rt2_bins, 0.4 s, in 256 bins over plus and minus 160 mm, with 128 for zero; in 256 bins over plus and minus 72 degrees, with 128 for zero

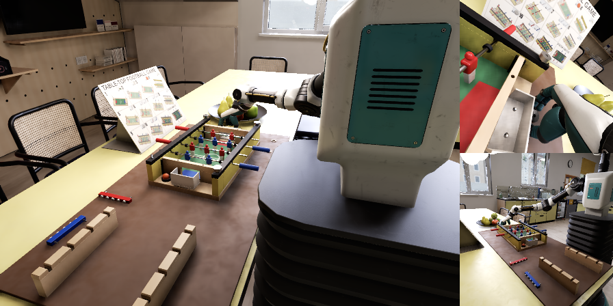R 455 -649 775, 0 0 -100, 97 -26 0, 35, tips 15 22 125, 24 71 125, 6 71 125, -10 40 66, -22 39 60. Base. Camera 78 511 1286, 27 -85 -45, -95 -31 0

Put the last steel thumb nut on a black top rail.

0 128 128 127 128 128 128 190 128 133 128 128 125 128 128 124 128 128 128 128 128 128 128 128 128 128
